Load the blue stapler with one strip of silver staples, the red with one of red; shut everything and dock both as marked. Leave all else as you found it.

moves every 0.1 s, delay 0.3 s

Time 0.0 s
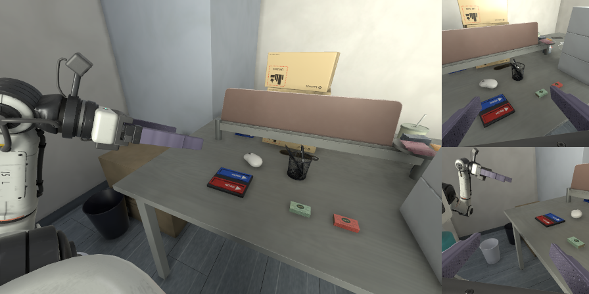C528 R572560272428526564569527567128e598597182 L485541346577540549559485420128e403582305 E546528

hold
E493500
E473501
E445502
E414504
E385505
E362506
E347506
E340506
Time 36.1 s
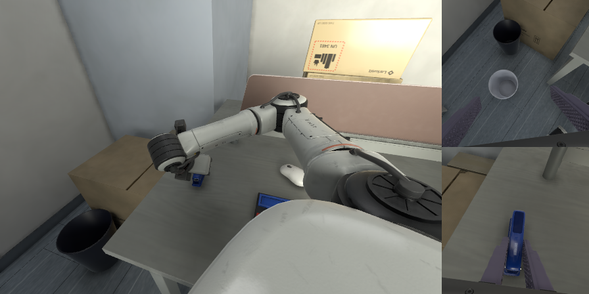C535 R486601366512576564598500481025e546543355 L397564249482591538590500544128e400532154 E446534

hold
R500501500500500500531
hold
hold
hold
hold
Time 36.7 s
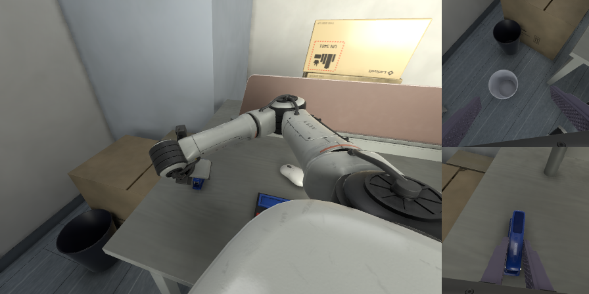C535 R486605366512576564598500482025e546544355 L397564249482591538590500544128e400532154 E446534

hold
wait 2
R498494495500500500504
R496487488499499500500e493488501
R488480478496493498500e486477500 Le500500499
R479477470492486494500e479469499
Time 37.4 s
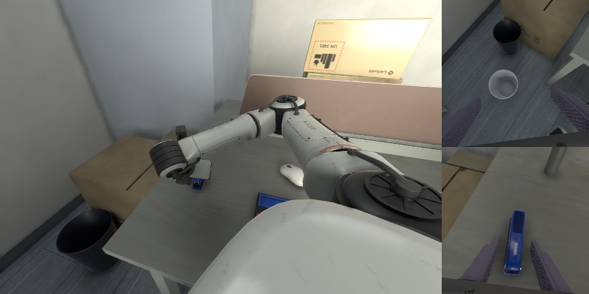C535 R486605366512576564598499481056e546544355 L397564249482591538590500544128e400532154 E446534

R472481468489480492500e479471498
R468487470487475491500e482480497
R467491471487472492500e486487497
R466491472487472493500
R466490472488471494500
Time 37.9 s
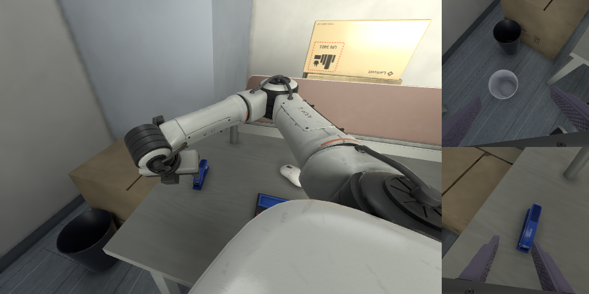C535 R476595352505583556599490506060e537533354 L397565249482591538590500544128e400532154 E446534

R466490472489470496500
R466491472491469498500
R466491472492469499500
R466491472492469500500
R466491471493469501500
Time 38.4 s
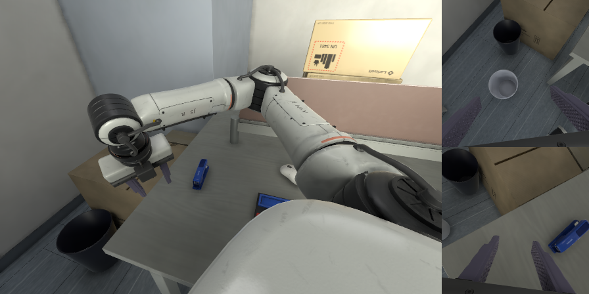C535 R459590338492593537582485555060e529528353 L397564249482591538590500544128e400532154 E446534

R466491471494469503500
R466491472495468504500
R466490472497468506500
R466490472497469508500
R468492473498471508500
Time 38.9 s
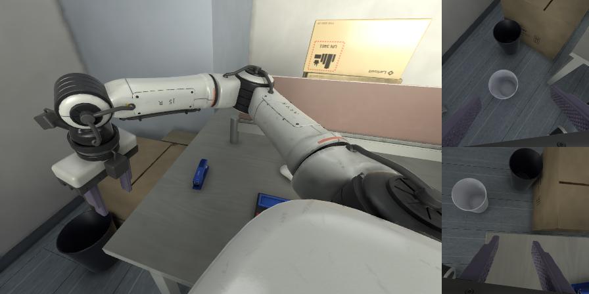C535 R441585323477596514538496592060e521528351 L397564249482591538590500544128e400532154 E446534

R472493476499474508500
R479494482500481507500
R486496489500488505500
R493498494500494503500
hold
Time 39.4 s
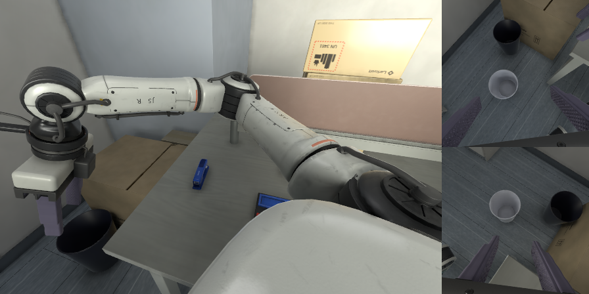C535 R423580308463593493483501599060e513531348 L397564249482591538590500544128e400532154 E446534

hold
hold
E502500
E517504
E546510
E580518
